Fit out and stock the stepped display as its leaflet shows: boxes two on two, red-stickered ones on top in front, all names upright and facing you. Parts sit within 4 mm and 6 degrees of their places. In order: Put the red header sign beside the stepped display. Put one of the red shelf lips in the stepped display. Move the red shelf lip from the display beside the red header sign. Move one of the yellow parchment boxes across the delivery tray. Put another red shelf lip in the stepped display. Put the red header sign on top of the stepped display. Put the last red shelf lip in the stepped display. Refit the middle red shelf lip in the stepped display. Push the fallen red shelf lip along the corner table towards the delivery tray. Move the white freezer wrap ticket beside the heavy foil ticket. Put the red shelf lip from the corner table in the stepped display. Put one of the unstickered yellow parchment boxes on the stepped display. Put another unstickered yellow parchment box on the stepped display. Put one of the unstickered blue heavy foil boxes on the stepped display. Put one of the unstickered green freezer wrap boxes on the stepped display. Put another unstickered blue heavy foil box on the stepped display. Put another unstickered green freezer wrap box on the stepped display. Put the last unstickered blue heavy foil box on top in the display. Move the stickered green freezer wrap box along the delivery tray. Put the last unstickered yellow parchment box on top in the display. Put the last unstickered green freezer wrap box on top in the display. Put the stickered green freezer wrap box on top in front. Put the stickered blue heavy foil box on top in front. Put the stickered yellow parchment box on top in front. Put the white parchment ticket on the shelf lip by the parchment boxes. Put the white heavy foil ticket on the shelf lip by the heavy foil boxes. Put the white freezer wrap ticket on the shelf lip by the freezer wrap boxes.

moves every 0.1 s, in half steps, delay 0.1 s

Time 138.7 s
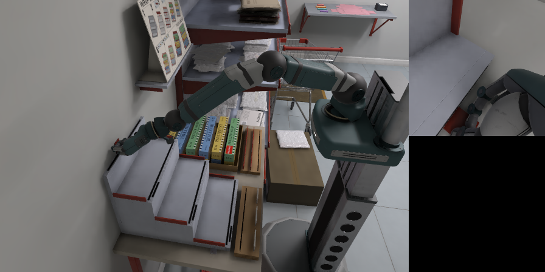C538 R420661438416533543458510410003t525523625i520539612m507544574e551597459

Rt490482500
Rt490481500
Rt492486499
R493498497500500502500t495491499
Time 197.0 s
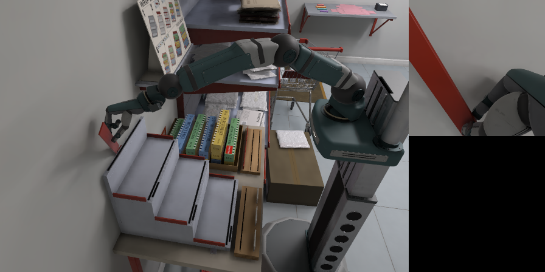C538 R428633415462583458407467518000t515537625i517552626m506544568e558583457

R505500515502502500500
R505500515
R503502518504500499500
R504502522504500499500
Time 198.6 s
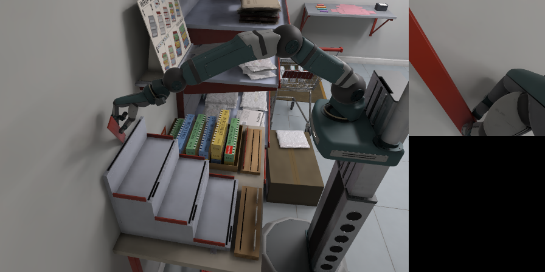C538 R430634426462585464407467518000t515537625i517552626m506544568e560578462

hold
hold
hold
hold
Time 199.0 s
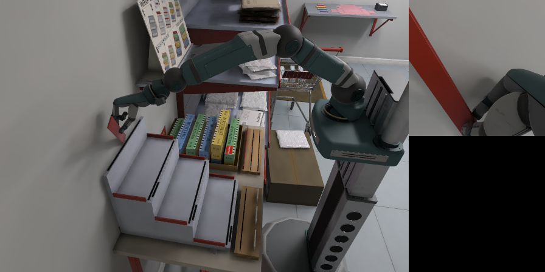C538 R430634426462585464407467518000t515537625i517552626m506544568e560578462

hold
hold
hold
hold
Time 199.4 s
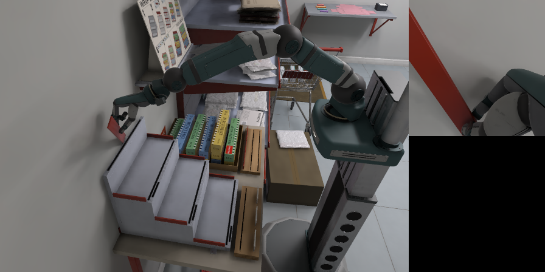C538 R430634426462585464407467518000t515537625i517552626m506544568e560578462

R508486501
R520472500498500500500
R549472501498500498500
R578488504495500497500
R596514511497502492500
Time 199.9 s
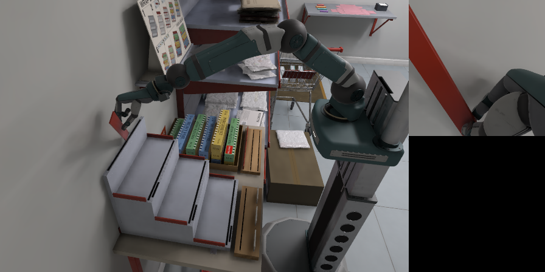C538 R437630426463585463407467518000t515537625i517552626m506544568e568569463

R603538518496502491500
R600556522498502488500
R598562525498504488500
R594566526498504488500
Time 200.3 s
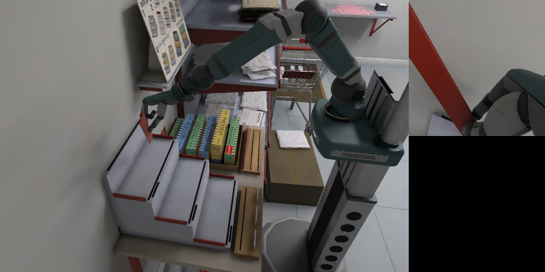C538 R457638430467586461406473521000t515537625i517552626m506544568e579559465

R594568526498504488500
R592572526500504488500
R590574526500504488500
R586576525500504488500
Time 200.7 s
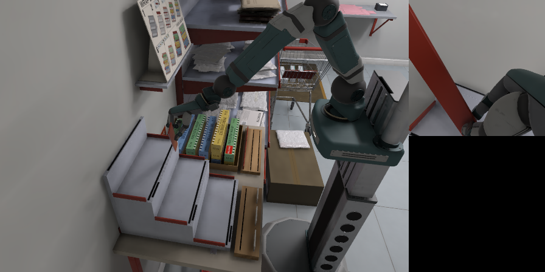C538 R477652436472588461405480524000t515537625i517552626m506544568e584555467

R582578524500504488500
R565580521500504490500
R548580518501502492500
R523568512501502494500
